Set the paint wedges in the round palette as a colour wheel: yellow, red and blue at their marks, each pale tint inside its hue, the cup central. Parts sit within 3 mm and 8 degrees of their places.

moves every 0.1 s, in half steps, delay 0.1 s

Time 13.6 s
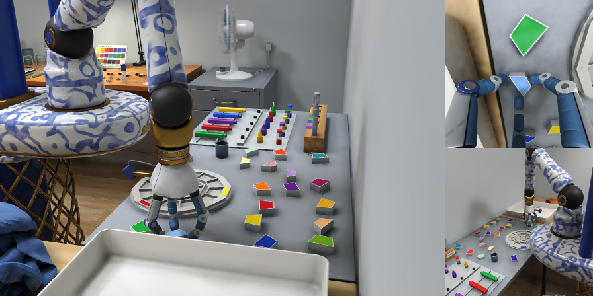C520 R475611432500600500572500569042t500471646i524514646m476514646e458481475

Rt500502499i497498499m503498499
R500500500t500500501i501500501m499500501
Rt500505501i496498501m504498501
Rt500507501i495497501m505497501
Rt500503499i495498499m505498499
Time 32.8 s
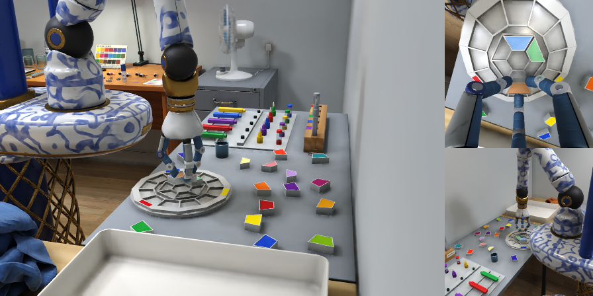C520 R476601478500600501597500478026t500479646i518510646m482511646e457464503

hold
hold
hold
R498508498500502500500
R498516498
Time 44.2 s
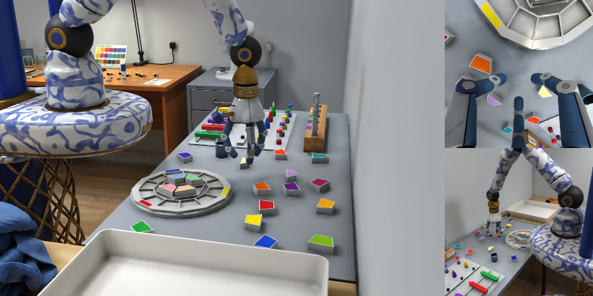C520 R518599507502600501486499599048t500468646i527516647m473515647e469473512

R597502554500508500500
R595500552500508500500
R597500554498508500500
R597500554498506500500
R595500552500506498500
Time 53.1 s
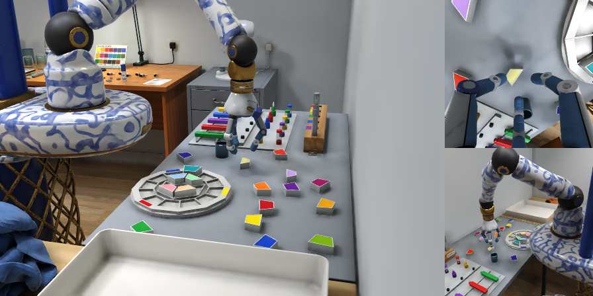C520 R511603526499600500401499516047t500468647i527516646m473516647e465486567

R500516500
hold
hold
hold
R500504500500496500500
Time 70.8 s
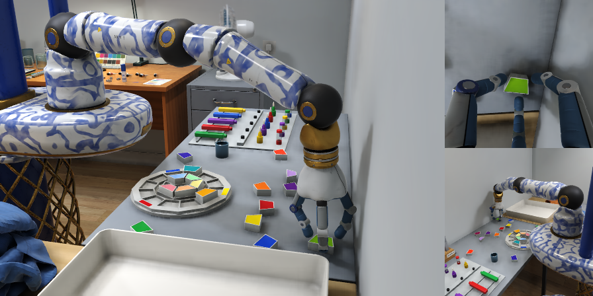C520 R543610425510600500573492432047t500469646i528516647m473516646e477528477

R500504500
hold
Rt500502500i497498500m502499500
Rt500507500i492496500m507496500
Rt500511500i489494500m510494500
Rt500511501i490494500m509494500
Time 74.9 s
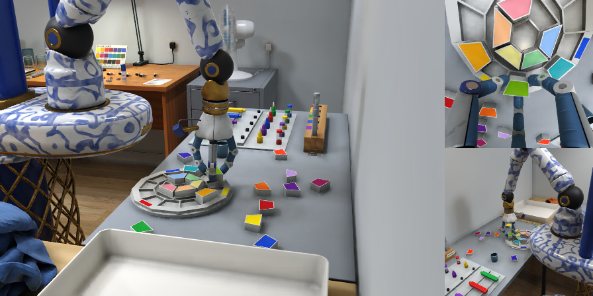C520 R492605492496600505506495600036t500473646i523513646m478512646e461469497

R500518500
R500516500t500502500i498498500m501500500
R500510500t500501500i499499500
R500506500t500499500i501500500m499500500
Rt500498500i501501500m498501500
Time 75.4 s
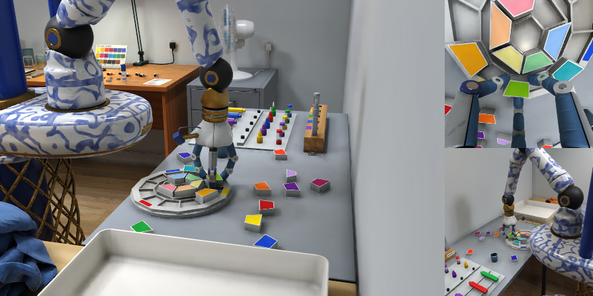C520 R492609491497600505505495600037t500473646i523513647m478512646e462472496

hold
hold
hold
R500486500t500501500
R500472500
R500464500t500499500i501501500m498502501
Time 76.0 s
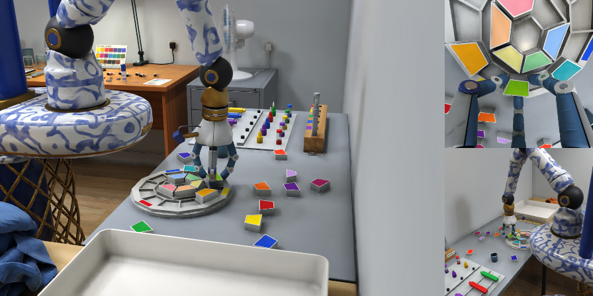C520 R492606492497600505505495600039t500472646i524514647m476513646e461470497

R500462500t500499500
R500468500i501501500
R500478500m499501500
R500490500
hold
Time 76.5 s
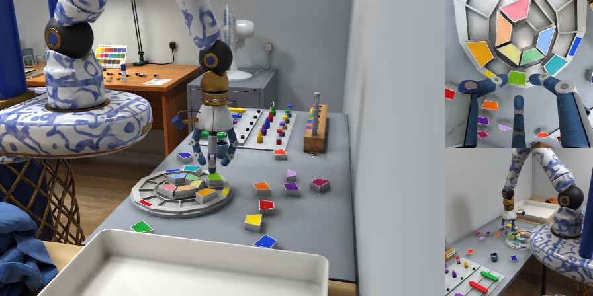C520 R492599492497600505505495600043t500471646i525515647m475515647e456465498

hold
hold
B498506500
B494516500
B491525500
B490529500
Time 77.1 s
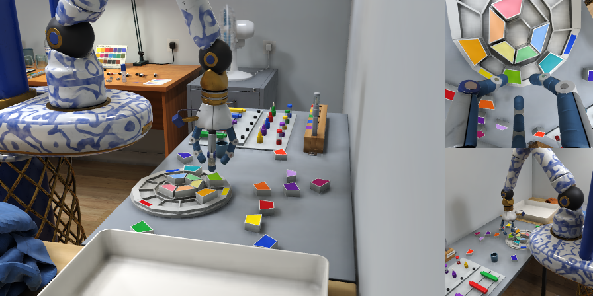C520 R492599496497600505505495600043t500471646i525515647m474515647e456465501

B490528500
B492522500
B496512500
hold
hold
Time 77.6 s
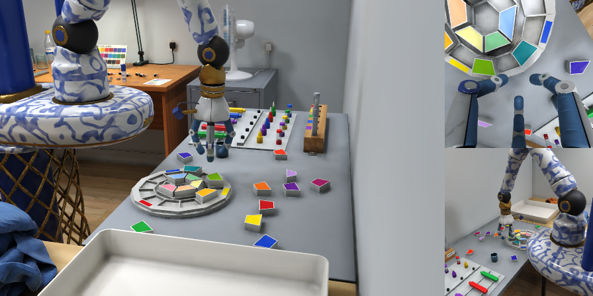C520 R491599509497600505505495600043t500471646i525515647m474515647e455465515

hold
hold
hold
R502500500t500499500i501500500
R514500500500504500500t500497500i502501500m498501500
R532500498498510500500
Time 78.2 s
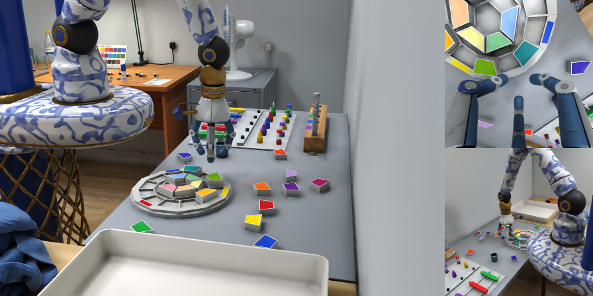C520 R491599508497600505506495600043t500471646i525515647m474515647e456466514

R556500496498518500500
R576500495496526499500
R592500492496530499500
R598500493496532499500
R598500493496534499500
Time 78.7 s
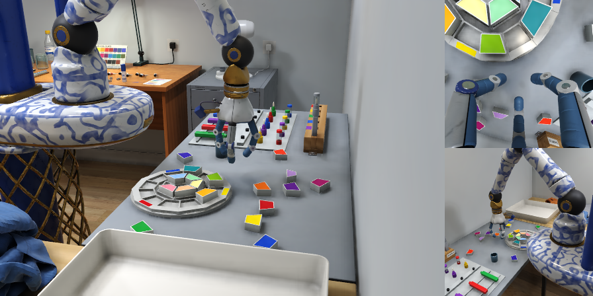C520 R511599506497600503527498596047t500468646i527515647m473516647e465474518

R599500495495534497500
R595500496495530497500
R584502495497526496500
R564516495497520496500
R542530495497514496500
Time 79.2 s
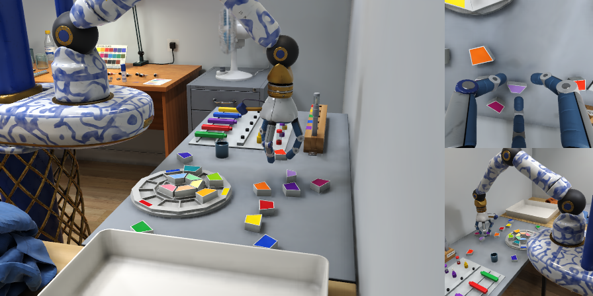C520 R535600505499600501553500585048t500468646i527515647m472516647e476487522

R520534499
R506528501500502498500
R500516500
hold
hold
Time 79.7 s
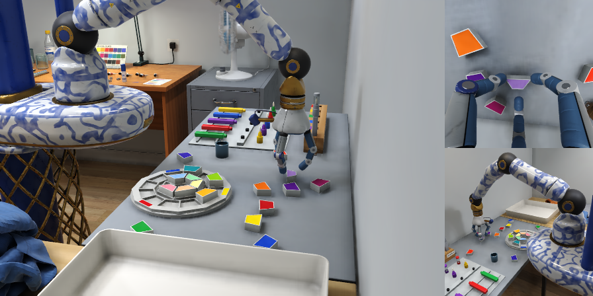C520 R540606504500600500557500582048t500468646i527515647m472516647e479492521

hold
R500504500500506500500
R498510498500510500500
R498516498
R500518500t500502500i497499500m503499500
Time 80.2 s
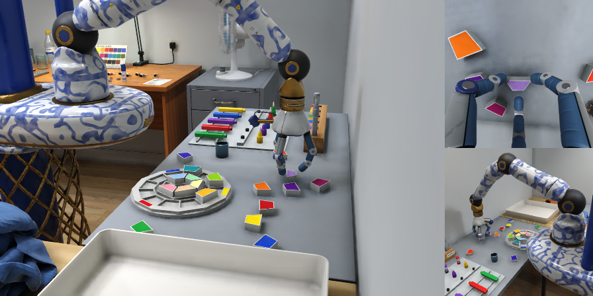C520 R539608504500600500561500580048t500468646i527515647m472516647e479493521

R500514500t500504500i496498500m504498500
R500510500i497498500
Rt500502500i497498499m503498499
R500502500t500503499i495497498m505497498
Rt500504500i497498500m503498500
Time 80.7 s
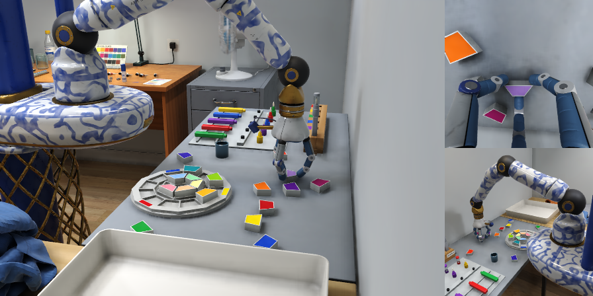C520 R539611504500600500561500580040t500472646i524514647m476514647e480495521

Rt500509501i497498501m503498501
Rt500500501i500500501m500500501
Rt500500499i497499498m504498498
Ri497499498
Rt500505498i493497498m508495497
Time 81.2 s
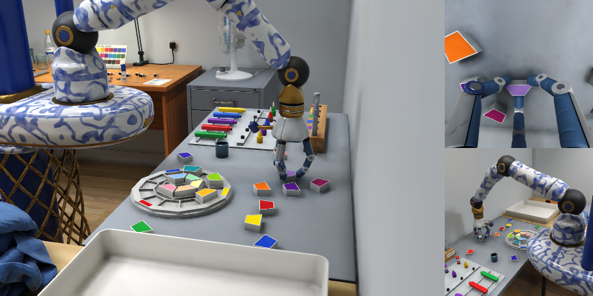C520 R539611504500600500561500580033t500475646i520511646m478512646e480495521

Rt500505499m507496498
Ri494498499
hold
R500496500
R500482500
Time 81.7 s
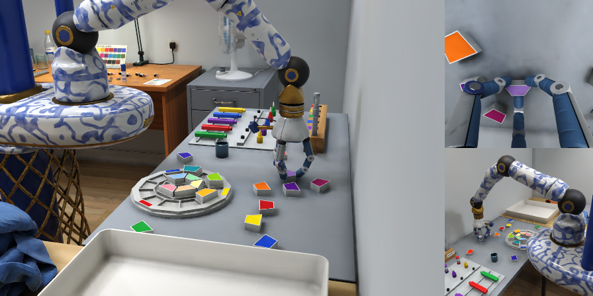C520 R539611504500600500561500580030t500477646i519509646m478512647e480495521

R496466499
R483454497500502500500
R466448494e473446507
R439454486500502500500
R416466482500504500500
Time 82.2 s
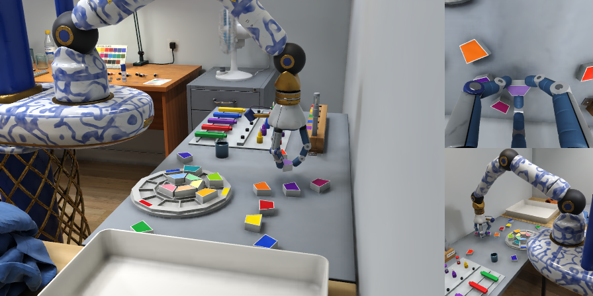C520 R534601503501600500561500579030t500478646i519509646m478512647e474483522

R403480479500506500500i495500499
R395492478
R393498478500504502500
R391500479500506502500
R390500477500506502500
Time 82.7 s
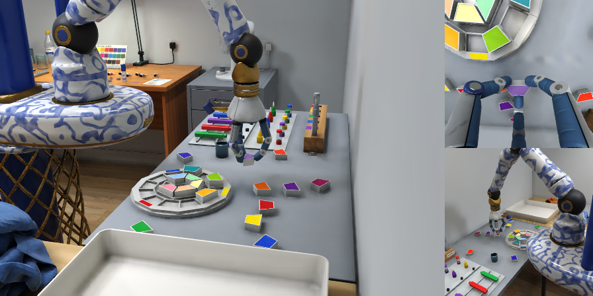C520 R509597498501600500564499577030t500478646i518510646m478512647e463470519

R390500477500504502500
R393498478500504500500
R395498478500504500500
R399500479502504502500
R409502481502504502500t500501500i495501499
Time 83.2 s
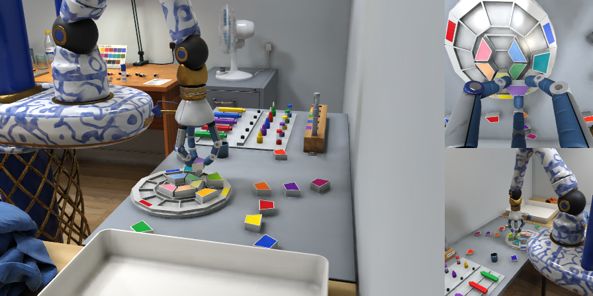C520 R477597491502600500568499573030t500478646i518510646m478512647e446460511

R430508486500504502500
R456518492t500503499i496498498
R479522496
R493522497
R500512500
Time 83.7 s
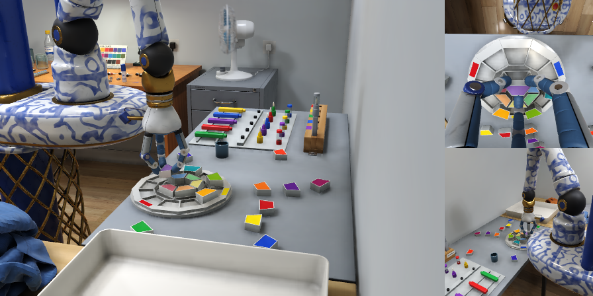C520 R463601489501600500569499572029t500478646i518509646m478512647e443462505

hold
hold
Ri496501499
R500502498
R498508498499502496500
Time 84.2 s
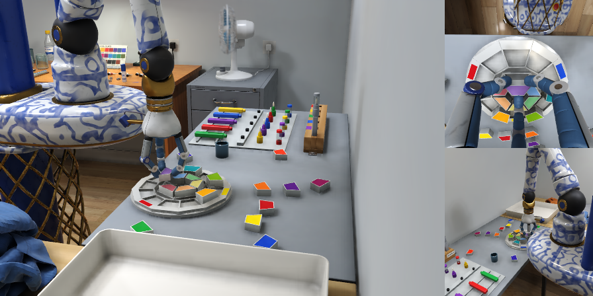C520 R463602489501600500569499572029t500478646i518508646m478512647e444462505

R498512498499504494500
R498516498
R500520498
R500520500
R500516500t500502499m505497498
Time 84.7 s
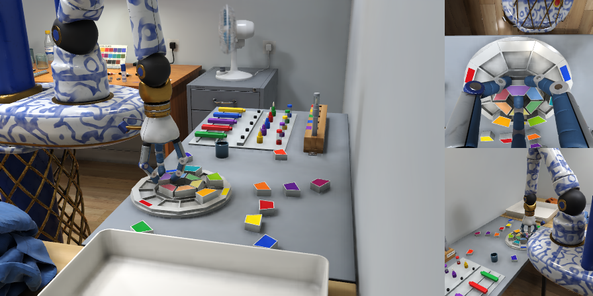C520 R463607488504600500571498571029t500478646i518509646m478512647e446465500

R500510500t500501500i499500500m502499500
R500506500t500499500i501500500m499500500
Rt500498500i501501500m499501500
Rt500497500i502502500m498501500
Rt500497500i503502500m498501500
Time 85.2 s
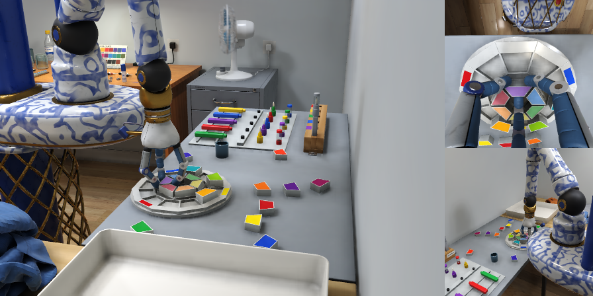C520 R463609488504600500571497571032t500477646i519509646m477513647e447467499

Rt500496500i503502500m497501500
R500496500t500498500m499501500
R500482500t500498501i503503501
R500466502t500497501i504504501m499501500
R503456516500502500500t500496501i505504501m498501500
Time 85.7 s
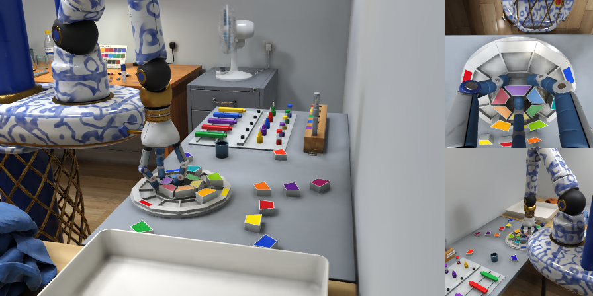C520 R463606488504600500571498571039t500473646i523512646m475514647e444464502

R506458533500504500500i504503500
R510474557500508502500t500498500
R512490579500512502500
R516498593500512502500
R520500600500514502500
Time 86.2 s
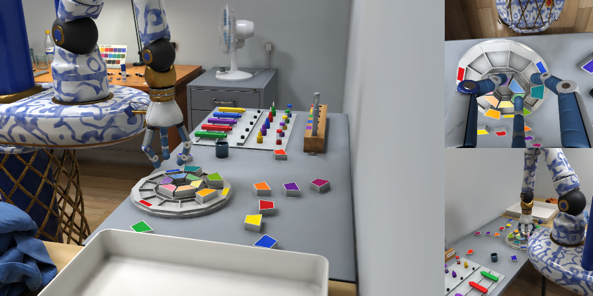C520 R465599503503600499576498565047t500469647i527515646m473515647e446458518

R524500603502514502500
R524500601503514504500
R519500596501514504500
R511502587500512502500e509502574
R504514568502508500500e517512550
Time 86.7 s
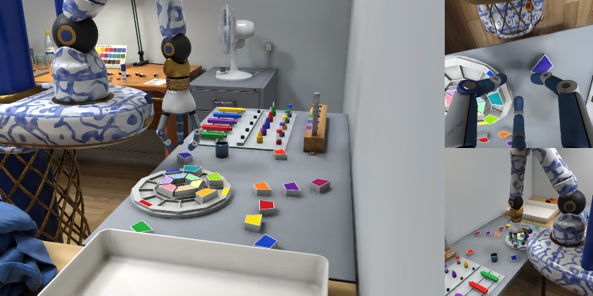C520 R471599530500600499584500555047t500469647i527515646m473515647e451458540

R500528545502504500500e530522519
R502534522
R501528506
R500516500
hold
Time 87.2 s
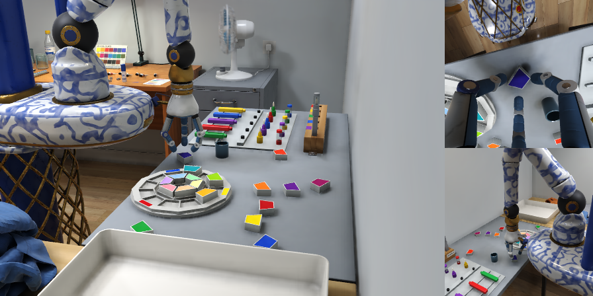C520 R471606539500600500585500552047t500469647i527515646m473515647e459463541

hold
hold
R500506502500504500500
R503512504500506500500
R504518501500504500500
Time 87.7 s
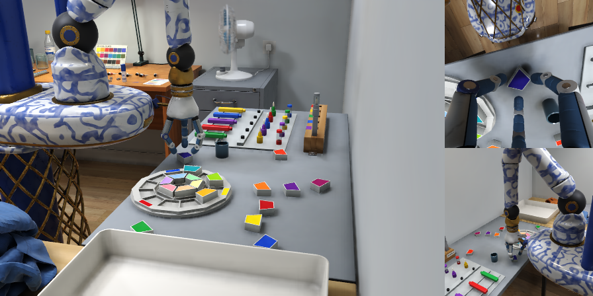C520 R472607539500600500586500551047t500469647i527515646m473515647e459464541

R502520500t500503500i498499500m503498499
R500516500t500503499i497499499m504498498
R500510500t500504499i495497499m506497498
Rt500501500i500501500m500501500
Rt500503499i497498499m503499499
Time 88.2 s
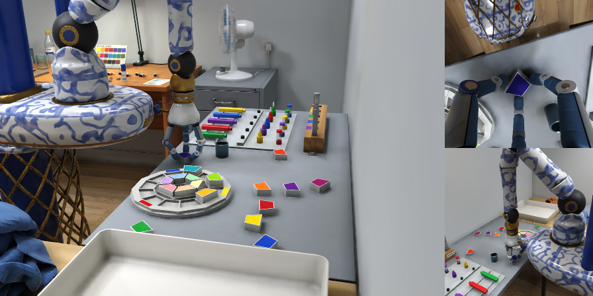C520 R472611539500600500587500550039t500472646i524514646m477513645e464468539

hold
Rt500503499i496498499m503498499
hold
hold
Rm503499500
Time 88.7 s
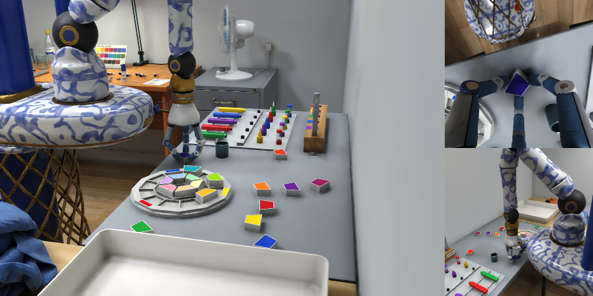C520 R472611539500600500587500550036t500475645i523513645m478513645e464468539

hold
hold
R500482500
R500464498500504500500
R499454484500516500500
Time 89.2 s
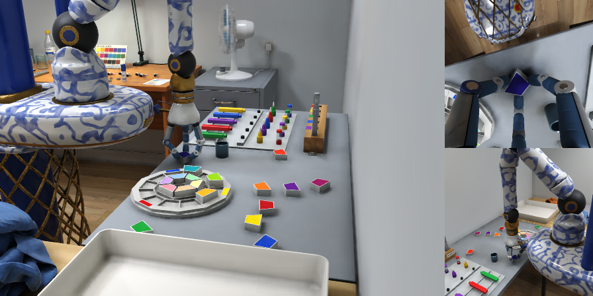C520 R472609539500600500587500549036t500475645i523513646m478512646e460464541

R498450466500530502500m503499499
R491454439500554502500
R485464413500576502500
R474480399500590502500
R467494394498594502500
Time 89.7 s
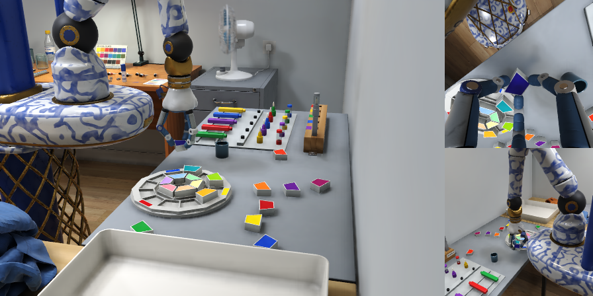C520 R470598526500600501599500512036t500475645i523513646m478512646e450457537

R458500402498594502500
R456502414498584502500
R465510437498562502500
R481516459498540502500i498499499
R492520479498520500500
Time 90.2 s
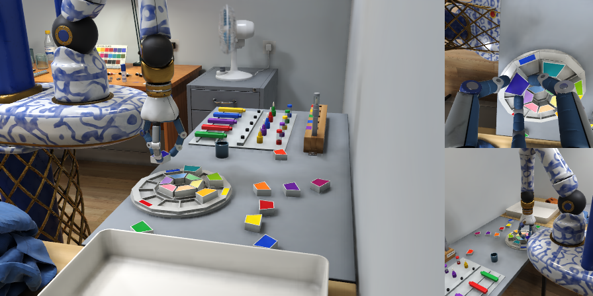C520 R460598502499600502578502438036t500475645i523513646m478512646e449458524

R497520494
R498512500500500500500
R500504502
R500500500500500500500i498499500
R500500500
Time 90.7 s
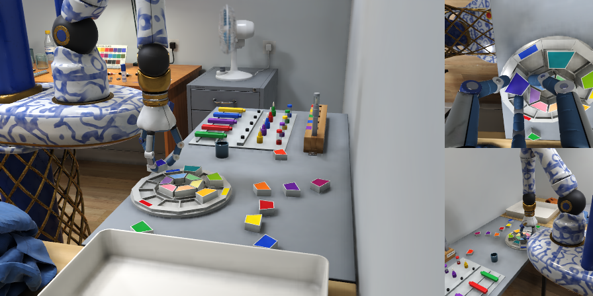C520 R459602499499600502572502431036t500475645i523513645m478512646e451461518

Rt500501500
R502506500496500501500i497499499
R502514498494500501500
R500520498m503499499
R500520500
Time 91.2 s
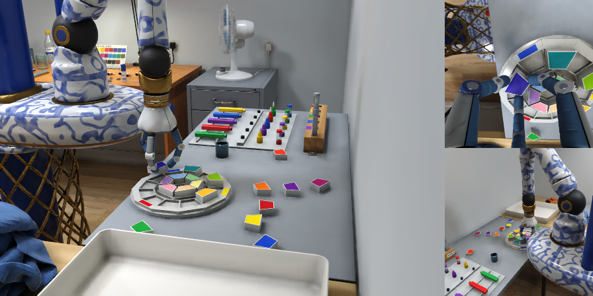C520 R459603499498600499572501430036t500475646i523512646m478512646e452462518

R500518500
R500516500i498500500
R500510500i499500500m501500500
R500506500t500499500i501500500m499500500
Rt500498500i501501500m498501500
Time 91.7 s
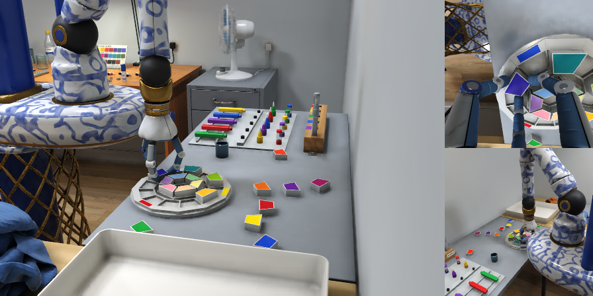C520 R459608499498600499572501431036t500475646i523513646m478513646e453465511

hold
hold
hold
R500482500
R502464500t500498500i502501500m498501500e497476562
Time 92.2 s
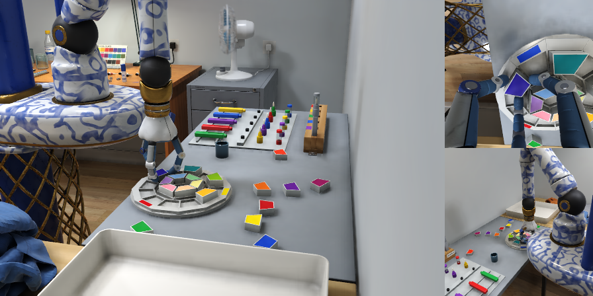C520 R459607499498600499572501430039t500473646i524513646m476513646e453464513

R516456499500496500500e502476579
R538460497500488500500t500497500i502501500m497502500e507484572
R568476492500478500500t500498501i501501501m498502501e520502555
R592492490500472500500t500498501e535520538
R608500491500466500500e543532527
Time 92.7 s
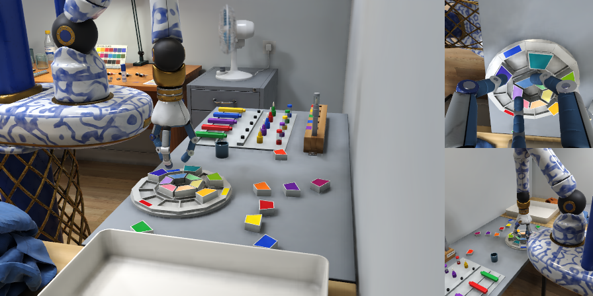C520 R470599498499600499580501440045t500470646i527515646m473515646e455461527

R618502489500462500500i501501500e544536521
R620500489500462500500
R620500489502464498500
R620500489502462498500
R620500489502462498500
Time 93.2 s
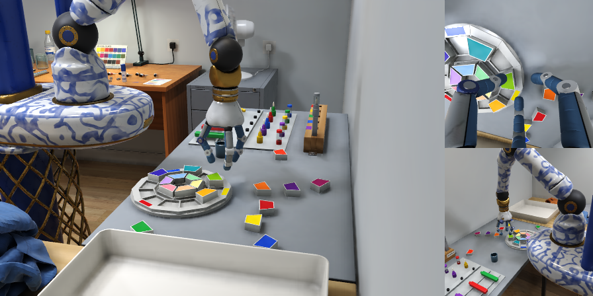C520 R505599495498600500597502474047t500469647i528516647m473516647e469474532

R622502491502462498500
R620502489499462496500
R620500489499462496500e540566483
R618500489501462496500e539576481
R614502488501464496500
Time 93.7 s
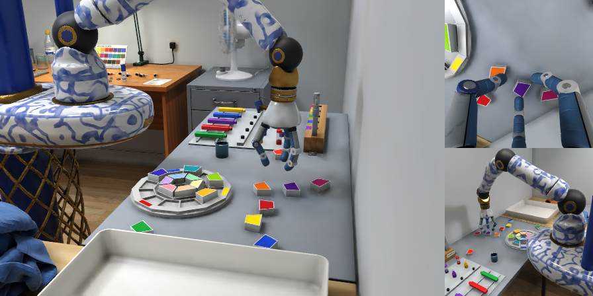C520 R538599492499600500599502510047t500469647i528516647m473516647e480492529

R603504488502468498500
R580518492502476498500
R552532495501484496500
R526534495
R508530497
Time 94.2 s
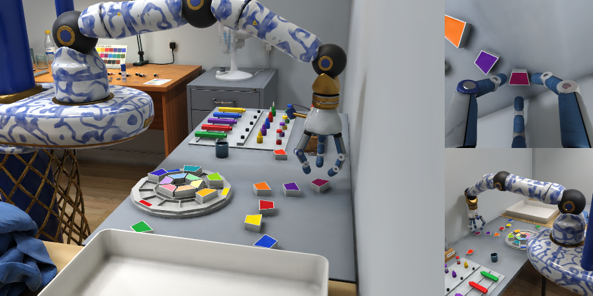C520 R556604490499600500596501529047t500469647i528516647m473516647e486515521

R500518498500500498500
R500504500
hold
hold
R498504498500504500500
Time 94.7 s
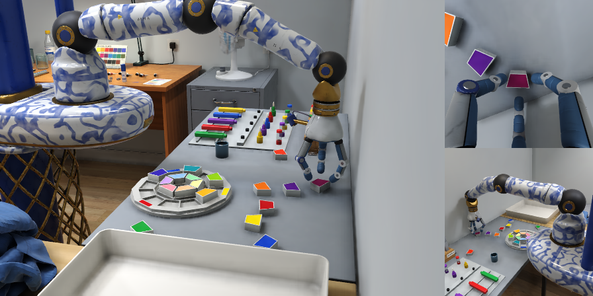C520 R556606490500600500596500529047t500469647i528516647m473516647e486516521

R498510498500506500500
R498516498
R498520498500502500500t500503500i497499500m502498500
R500518500t500502499i497498499m503498499
R500512500t500504499i494497498m505497498
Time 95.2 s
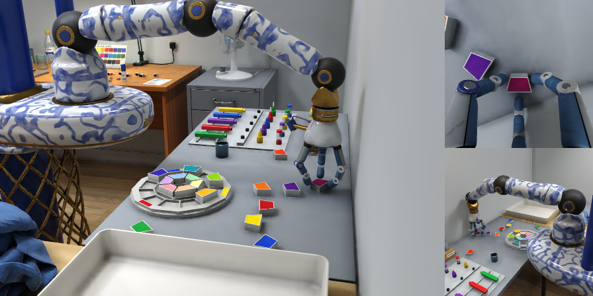C520 R556610490500600500596500526045t500470647i527515647m474515647e487518521

Rt500501500i499500500m501500500
Rt500503499i496498499m504498499
hold
Rt500503499
hold
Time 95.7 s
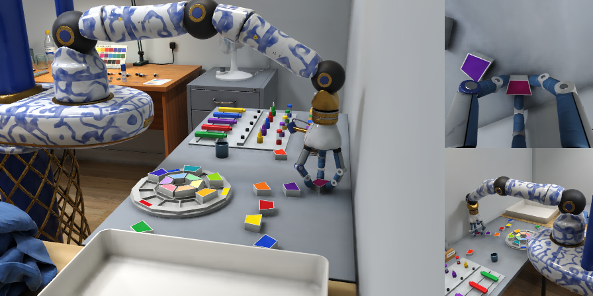C520 R556611490500600500596500526036t500473645i522514646m479513645e487519521

Rt500502500m501499500
Ri498497499
Rt500502500
Rt500503500m502499500
R500496500i497498499
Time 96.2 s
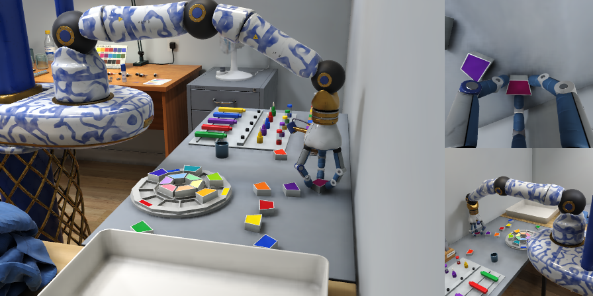C520 R556611490500600500596500526035t500474646i522513646m479512645e487519521

R500482500m501499500
R496466501500502500500
R481454497500510500500i498497500
R460448495500522500500
R430452494500540500500
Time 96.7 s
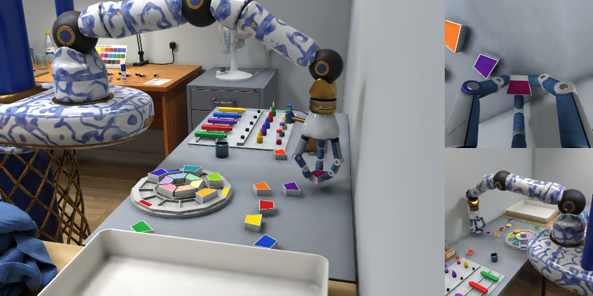C520 R552602489500600500598500518035t500474646i522514646m479512646e485507523

R403464493500556500500
R384480488500566502500e465408531
R376492487500572502500t500503499i497497499m502499499
R376498487500574502500
R374500486500574502500
